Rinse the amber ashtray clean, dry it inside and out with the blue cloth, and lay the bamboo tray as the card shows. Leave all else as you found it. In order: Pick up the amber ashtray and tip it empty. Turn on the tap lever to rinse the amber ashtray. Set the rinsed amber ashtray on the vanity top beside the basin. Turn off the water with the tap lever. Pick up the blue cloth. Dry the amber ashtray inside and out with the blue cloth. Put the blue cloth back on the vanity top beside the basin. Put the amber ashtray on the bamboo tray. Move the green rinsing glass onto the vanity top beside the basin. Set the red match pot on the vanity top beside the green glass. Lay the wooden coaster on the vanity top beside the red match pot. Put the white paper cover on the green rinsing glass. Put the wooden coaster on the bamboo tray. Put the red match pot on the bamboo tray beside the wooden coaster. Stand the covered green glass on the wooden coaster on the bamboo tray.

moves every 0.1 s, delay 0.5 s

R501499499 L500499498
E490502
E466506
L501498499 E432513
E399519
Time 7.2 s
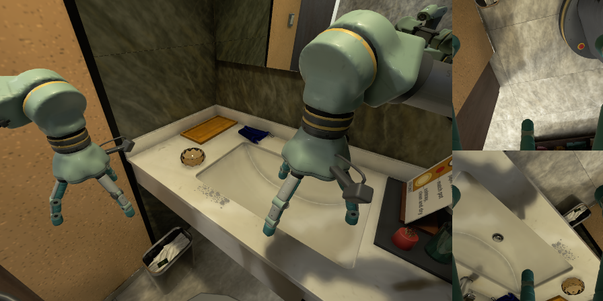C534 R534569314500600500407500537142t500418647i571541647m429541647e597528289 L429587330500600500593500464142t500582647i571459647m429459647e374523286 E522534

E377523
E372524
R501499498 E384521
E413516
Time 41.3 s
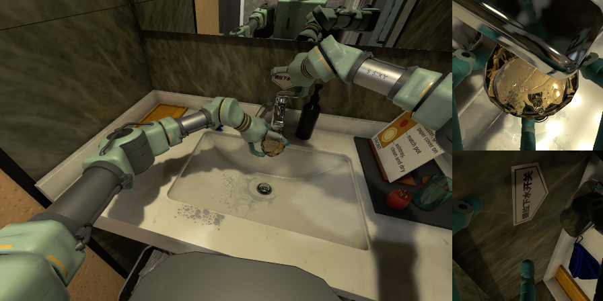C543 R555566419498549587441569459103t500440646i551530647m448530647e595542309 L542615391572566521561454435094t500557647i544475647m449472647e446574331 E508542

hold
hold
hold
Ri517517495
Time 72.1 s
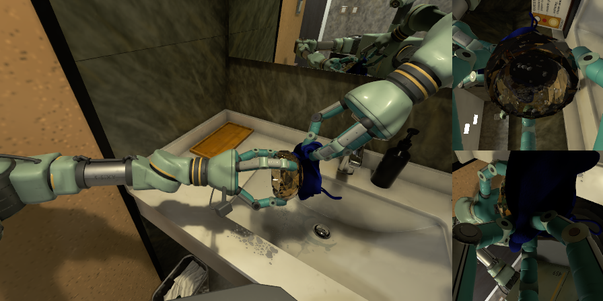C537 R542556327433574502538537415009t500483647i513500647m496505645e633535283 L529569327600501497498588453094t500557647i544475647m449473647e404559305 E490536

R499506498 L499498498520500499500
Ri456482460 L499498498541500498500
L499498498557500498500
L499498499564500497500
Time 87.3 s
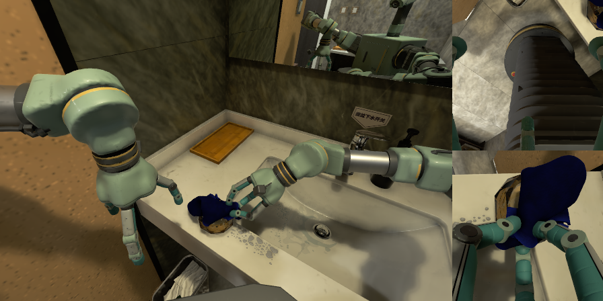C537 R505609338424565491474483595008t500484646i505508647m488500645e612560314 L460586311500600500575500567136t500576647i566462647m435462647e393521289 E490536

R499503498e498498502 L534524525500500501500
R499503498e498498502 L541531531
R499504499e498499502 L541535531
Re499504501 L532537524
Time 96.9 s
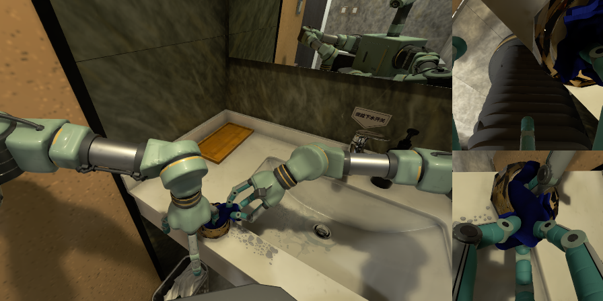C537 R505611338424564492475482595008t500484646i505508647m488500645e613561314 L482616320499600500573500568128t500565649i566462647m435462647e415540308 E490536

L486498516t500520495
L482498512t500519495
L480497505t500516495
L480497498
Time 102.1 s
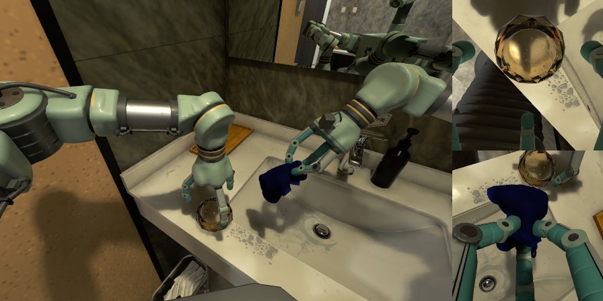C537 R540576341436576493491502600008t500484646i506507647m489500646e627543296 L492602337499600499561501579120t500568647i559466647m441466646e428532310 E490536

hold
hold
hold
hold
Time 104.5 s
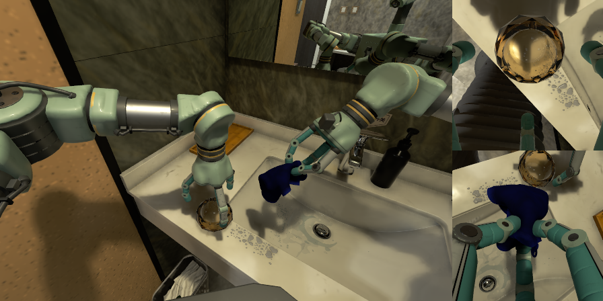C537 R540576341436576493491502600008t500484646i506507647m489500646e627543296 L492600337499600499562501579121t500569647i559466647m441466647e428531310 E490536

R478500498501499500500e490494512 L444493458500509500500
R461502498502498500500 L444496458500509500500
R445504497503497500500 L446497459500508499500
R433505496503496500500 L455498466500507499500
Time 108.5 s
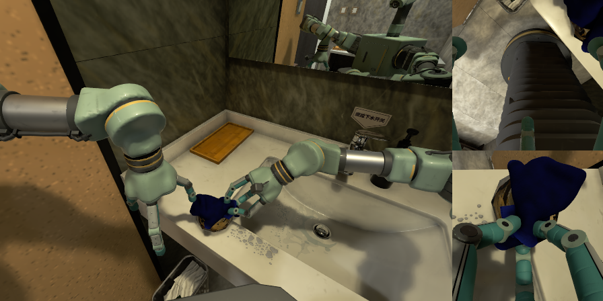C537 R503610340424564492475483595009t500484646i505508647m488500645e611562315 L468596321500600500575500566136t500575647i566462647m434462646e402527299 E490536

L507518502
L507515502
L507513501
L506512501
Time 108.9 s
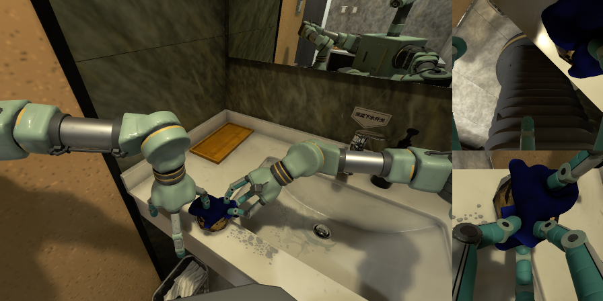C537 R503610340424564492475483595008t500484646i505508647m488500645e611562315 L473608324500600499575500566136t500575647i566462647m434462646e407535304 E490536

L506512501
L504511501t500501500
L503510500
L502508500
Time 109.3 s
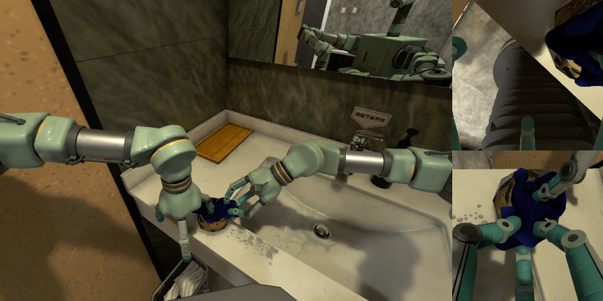C537 R503610340424564492475482595008t500484646i505508647m488500645e611562315 L476614325500600500575500566135t500575647i566462647m434462646e410539306 E490536

Lt500503499
hold
Lt500504499
hold
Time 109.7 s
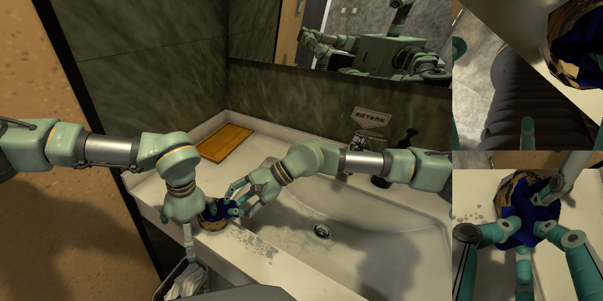C536 R503610340424564492475482595008t500484646i505508647m488500645e611562315 L478616326502600501575498566134t500574647i566462647m434462646e411541307 E490536

Lt500505500
hold
L501504496
R499502499 L501504494t500505499
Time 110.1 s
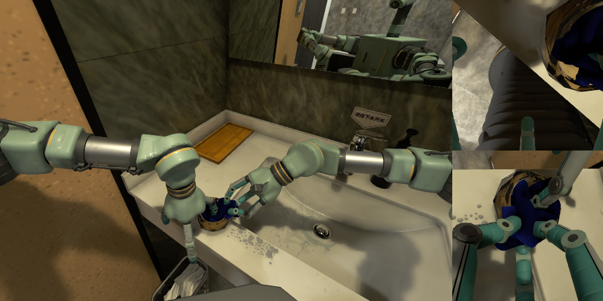C536 R503610340424564492475482595008t500484646i505508647m488500645e611562316 L478617326503600502575497566134t500574646i566462647m434462646e410542307 E490536

R498503499500499501500e498499502 L504504493
R498504499e498499502 L508503494
R498505498e497502502 L510503498
L509503503
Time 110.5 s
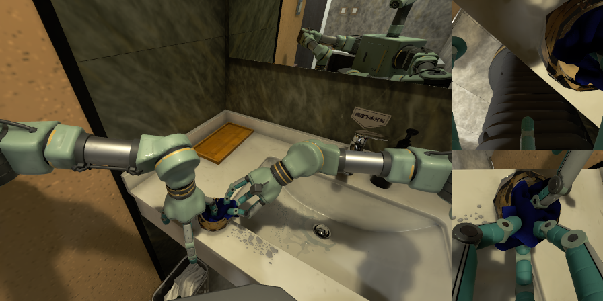C536 R503610340424564492475482595008t500484646i505508647m488500645e611562316 L478617326503600502575496566135t500574647i566462647m434462646e410542307 E490536

R497506498 L506504507
L502504509
Rm540483464 L498504510t500508498
L494505510t500511498
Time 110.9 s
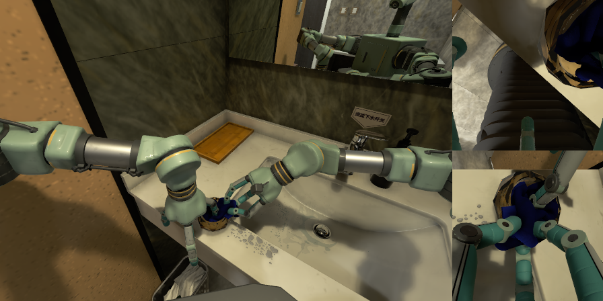C536 R503610340423564492475482595008t500485646i505508647m488500645e611561316 L479616325502600502574497567136t500575647i566462647m434462646e411542308 E490536

L491505508t500512497
L488505505t500513497
L487505501t500513497
L488504498t500512497
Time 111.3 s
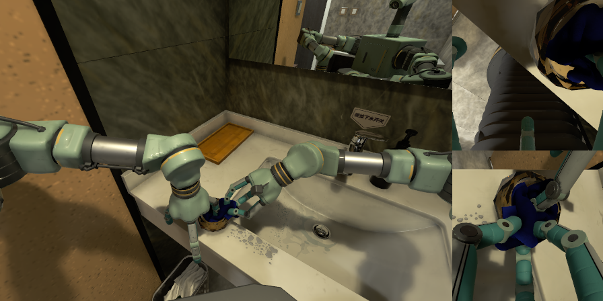C536 R503611341423564492475482595008t500485646i505508647m488500645e611562316 L480617328502600502575497566132t500570648i566462647m434462646e412542309 E490536

L490504494
L493503491
L498503489t500503499
L502502488t500499500
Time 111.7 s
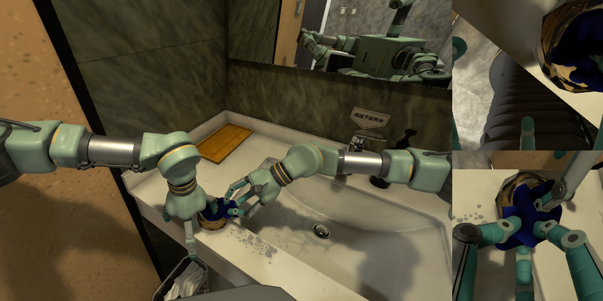C536 R503611341423563492475482595008t500485646i505508647m489500645e611562316 L477617328503600501576497564136t500576647i566462647m434462646e410542308 E490536

L507502489t500496501
L511502491t500494502
L513502495t500493502
L514502499t500493502
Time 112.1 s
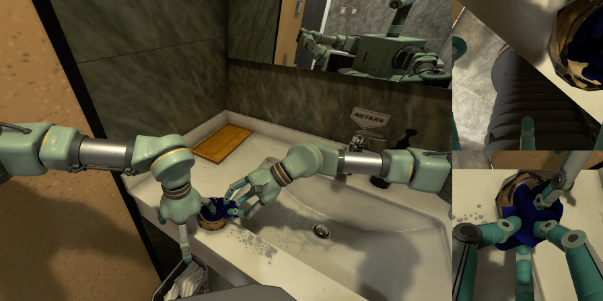C536 R503611341423563492475482595008t500485646i505508647m489500645e611562316 L475617326502600501576498565142t500585644i566462647m434462646e408542306 E490536

L512502504t500493502
L511503507t500495502
L508503505
Lt500502500
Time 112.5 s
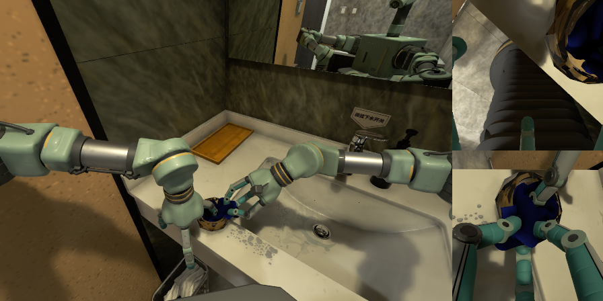C536 R503611340423564492475482595008t500485646i505508647m489500645e611562315 L478617324502600502575498567139t500581645i566462647m434462646e410542307 E490536

Lt500506499
Lt500509498
L502505499t500511498
Lt500512498
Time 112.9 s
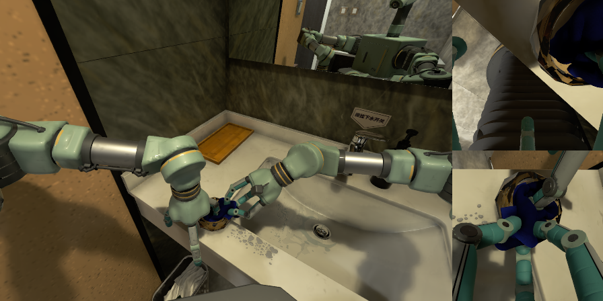C536 R503611341423564492475482595008t500485646i505508647m489500645e611562316 L481617326502600502574497567131t500569648i566462647m434462646e413542309 E490536

L502504501t500514497
L502503506t500515497
L501503510t500515496
L498503513t500516496
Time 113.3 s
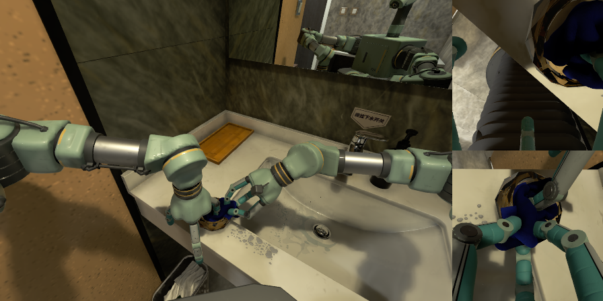C536 R503611341423564492475482595008t500485646i505508647m489500645e611562316 L481617326502600502574497567130t500568648i566462647m434462646e413542309 E490536

L494503513t500518495
L490502513t500519495
L486502509t500519494
L484502504
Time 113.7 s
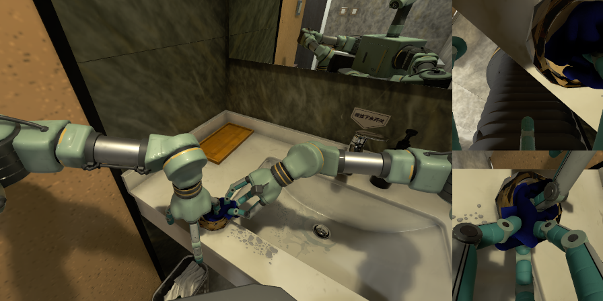C536 R503611341423564492475482595008t500485646i505508647m488500645e611562316 L481617327502600501575497566131t500569648i566462647m434462646e414542309 E490536

L484502499
L485501494
L488501490t500504498
L491501486t500500499
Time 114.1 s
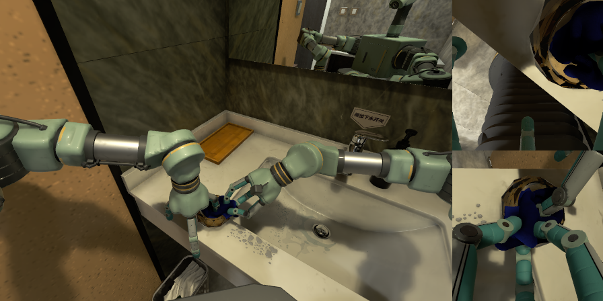C536 R503611341423564492475481595008t500485646i505508647m489500645e611562316 L478617330502600501576498565137t500577647i566462647m434462646e412542308 E490536

L496501484t500496502
L500501482t500493503
L505502483t500490504
L510502484t500488504
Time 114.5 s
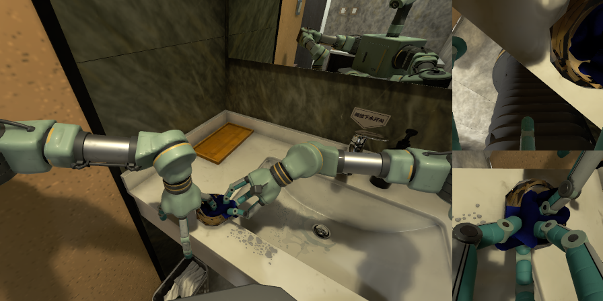C536 R503611341423563492475481595008t500485646i505508647m489500645e611562316 L474617328501600501576499565142t500588642i566462647m434462646e408542306 E490536

L513502487t500486505
L516502491t500485505
L516502496t500485504
R499504498499500499500 L517503499t500487503
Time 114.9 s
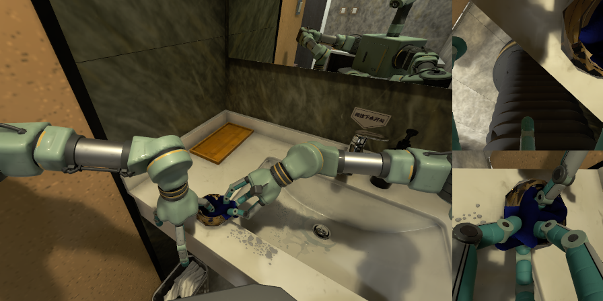C537 R503611340423563492475481595008t500485646i505508647m489500645e611562315 L474617324501600501575498566142t500588642i566462647m434462646e407542305 E490536

L516503503t500490503
L514504507t500494502
R498504498 L510504510t500499501
L507504513t500504500
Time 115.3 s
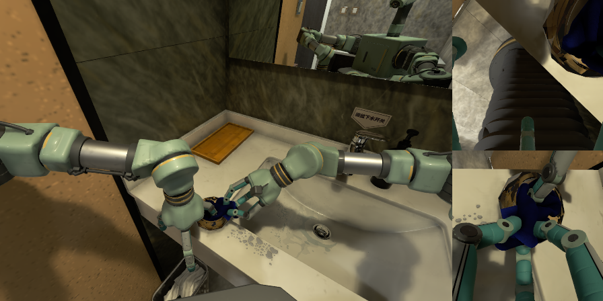C537 R503611340423564492475482595008t500485646i505508647m488500645e611562315 L478617322502600502574497567137t500577646i566462647m434462646e411542307 E490536

L502504514t500510499
L498503516t500515498
L493503516t500519497
L488503515t500522496
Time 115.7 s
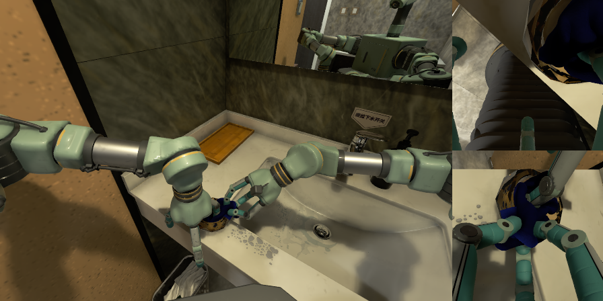C536 R503611340423564492475482595008t500485646i505508647m488500645e611562316 L482617325502600502574497568127t500562649i566462647m434462646e414542309 E490536

L483503513t500524495
L480502508t500522494
L479502503t500519494
L480501496t500514494
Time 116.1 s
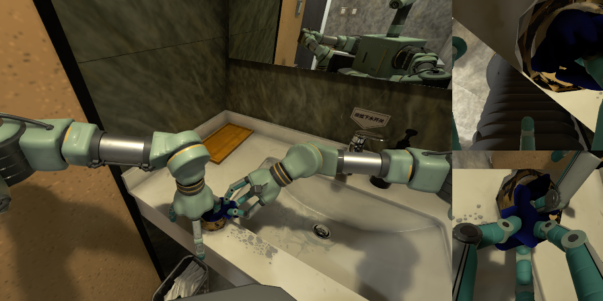C536 R503611341423564492475482595008t500485646i505508647m488500645e611562316 L482617330502600501576498565126t500561649i566462647m434462646e415542310 E490536

R500503496 L483501490t500509496
L486501485t500504498
L490501482t500499501
L495501479t500494503
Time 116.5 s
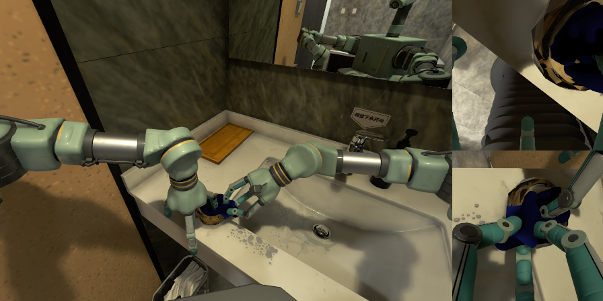C536 R503612341423564492475482595008t500485646i505508647m488500645e610562316 L476617332502600501577498564139t500580646i566462647m434462646e411542308 E490536

L501501478t500491504
L507501479t500489504
L512501481t500487504
L516502485t500487504
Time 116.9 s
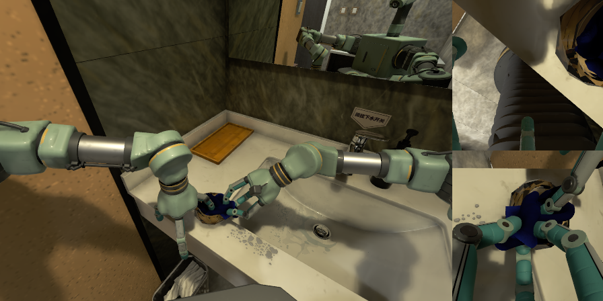C537 R503612340423564492475482595008t500485646i505508647m488500645e610562315 L472617327501600500576499565142t500589642i566462647m434462646e407542305 E490536

L519502489t500487504
L521502494t500489503
L521502499t500491502
L521503504
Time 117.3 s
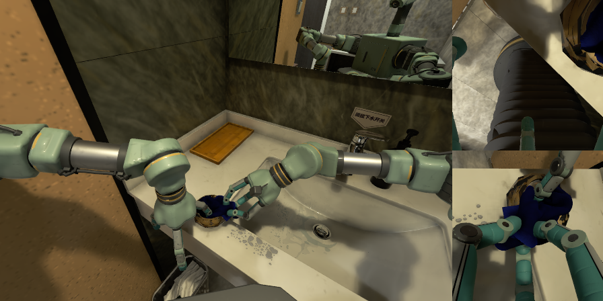C537 R503612340423564492475482595008t500485646i505508647m488500645e611562315 L473618322501600501575499566141t500584644i566462647m434462646e407542305 E490536

L518503508
L516503512t500503500
L512503516t500510499
L507503519t500516498
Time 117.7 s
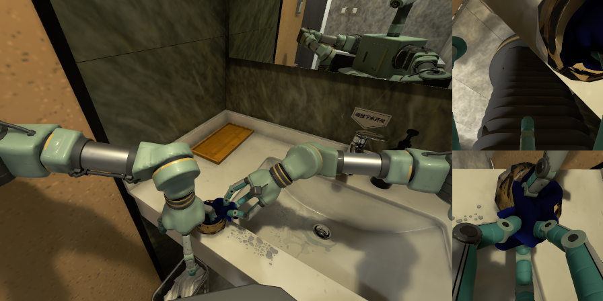C537 R503612340424564491475482595008t500485646i505508647m488500645e611562315 L479618320501600501574498567133t500571647i566462647m434462646e412542307 E490536

L501503521t500521497
L496503522t500526495
Ri465474460 L490502520499501501500t500529494
L485502517t500530492
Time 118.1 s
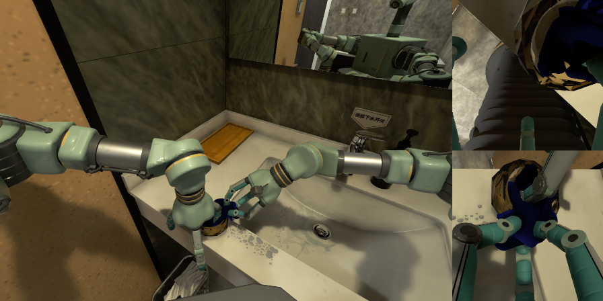C536 R503612340424564491475482595008t500485646i505508647m488500645e611562316 L483617324501600501574498567124t500558649i566462647m434462646e416543309 E490536

L486502513t500529492
L490501510t500525491
L495500507
hold
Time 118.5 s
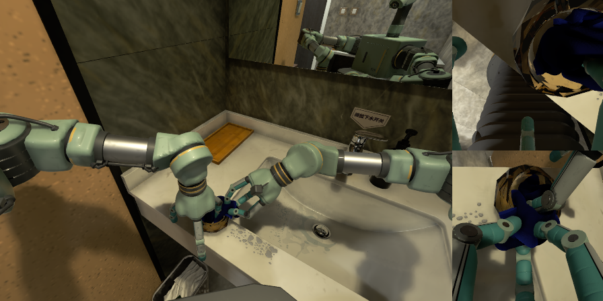C536 R503612341424564492475482595008t500485645i505508647m488500645e611562316 L482618330501600500576499565128t500563649i566462647m434462646e416543310 E490536

Lt500512495
Lt500509496
Lt500507497
Lt500504498
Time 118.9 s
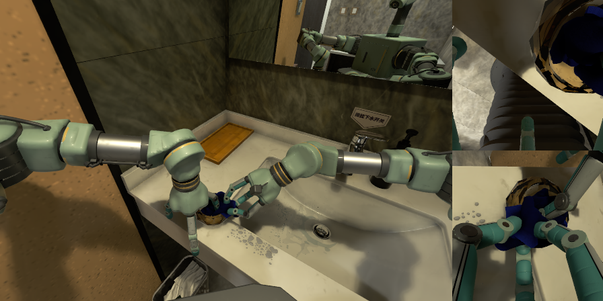C536 R503612341423564493476482595008t500485646i505509647m488500645e611562316 L478618332501600500576499565140t500581645i566462647m434462646e414543308 E490536

L500499503t500503499
L494500503500498501500t500502499
R499502495 L487501502500497501500t500501499
R500501495 L482500497t500500499
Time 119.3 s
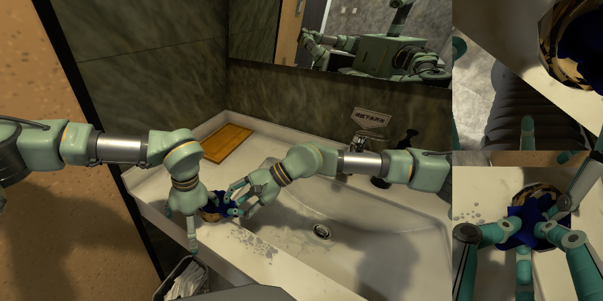C537 R503612341423564493476482595008t500485646i505509647m488500645e611562315 L478618332501600500576499565141t500584644i566462647m434462646e413543308 E490536

R500500495 L482499491t500498500
R500499496 L485498485t500496501
R500499497 L490498481t500495502
L497498479t500494502
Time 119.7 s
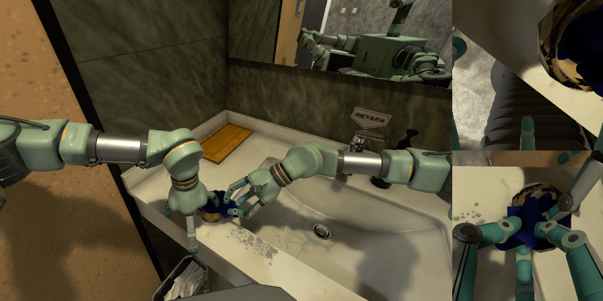C537 R503612341423564492476482595008t500485646i505508647m488500645e611562315 L477618332501600500576499565140t500583644i566462647m434462646e412542308 E490536

L502498478t500493503
R500499498 L508498479t500492503
L513498482
Rt500530480i466475463m538484467 L518498487t500493502
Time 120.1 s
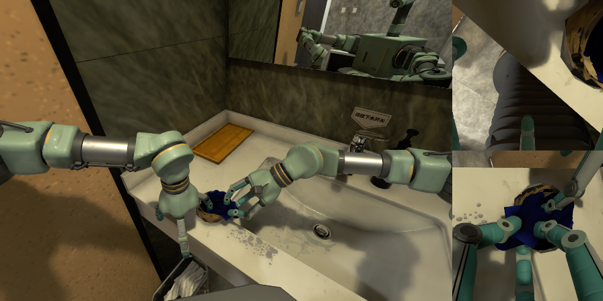C537 R503612340424564492475482595008t500485646i505508647m488500645e611562315 L472618328500600500575500567140t500582644i566462647m434462646e408542305 E490536

Rt500524485i471478472m533487475 L520498492
Rt500519490i478482480m527491483 L521498498
Rt500515492i482484485m523493487 L521498504
L519498510500501500500t500501500
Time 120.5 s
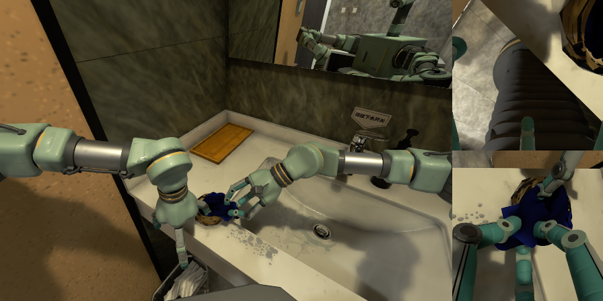C537 R503612340424564491475483595008t500485646i505508647m488500645e611562315 L474618322500600500574500567136t500576646i566462647m434462646e408542305 E490536

Rt500516492 L516498515t500504499
Rt500520490i478482481m527491483 L510498519t500507498
Rt500523487i474480476m531489479 L505497522t500510498
Rt500526485i471478472m534487475 L499497523t500513497
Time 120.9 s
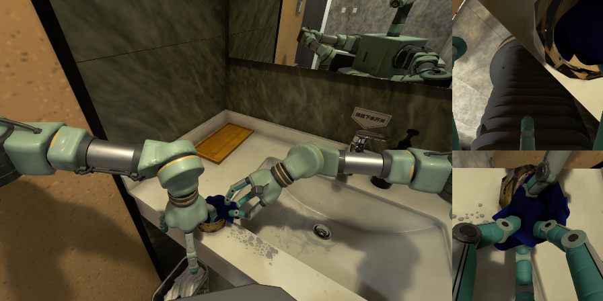C537 R504612340424564491475483595009t500484646i505508647m488500645e611562315 L480617321500600500574500568132t500570648i566462647m434462646e413542308 E490536

Rt500528482i468476467m537485470 L494497522t500515496
Rt500531479i466474462m540484465 L488497519t500517495
Rt500532478i465473459m541483463 L483497516t500518495
L480497510t500517495
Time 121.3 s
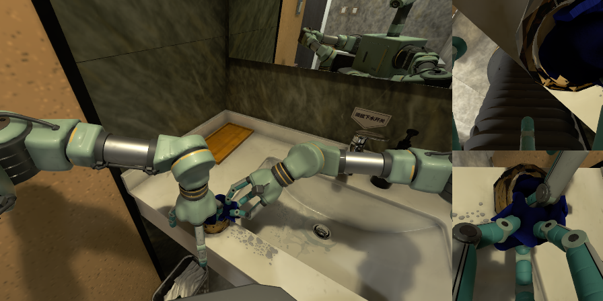C537 R504611340424564492475483595009t500484646i505509647m488500645e611562315 L483617326499600499574501568129t500565649i566462647m434462646e417542310 E490536

L478496505t500515495
L479496498t500512496
L480496493t500507497
L484497487t500503499
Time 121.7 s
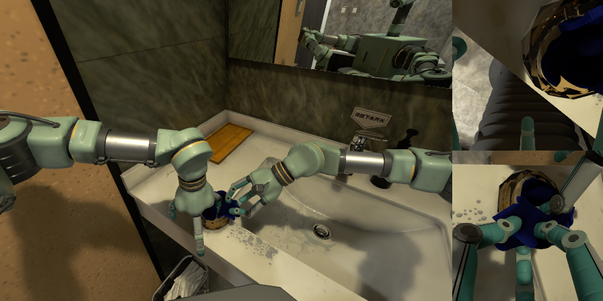C537 R504611341424564492476482595009t500485646i505509647m488501645e611562315 L480617331499600499575501566133t500572648i566462647m434462646e416542309 E490536

L488497483t500499500
L494497480t500496501
L500497479t500494502
L507497480t500493503
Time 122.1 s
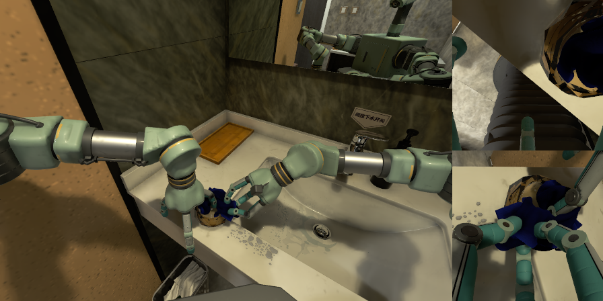C537 R503611340424564492475482595008t500485646i505509647m488501645e611562315 L474616331499600500575501566142t500585644i566462647m434462646e411541307 E490536

L513498482t500493503
Ri465474460 L517498487t500493502
L520498492
L520498498t500496501
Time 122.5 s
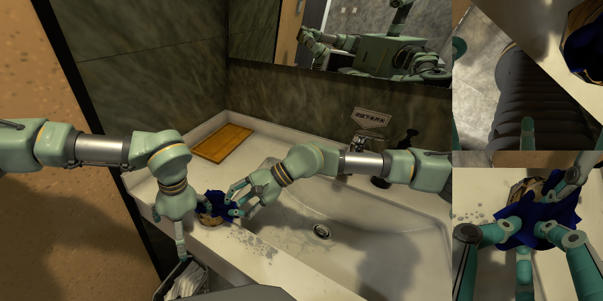C537 R504612340424564491475483595008t500485646i505508647m488501645e611562315 L472616325499600500575500567141t500583644i566462647m434462646e407540305 E490536

L520498503
L518498509
L515498514
L510498518t500502499
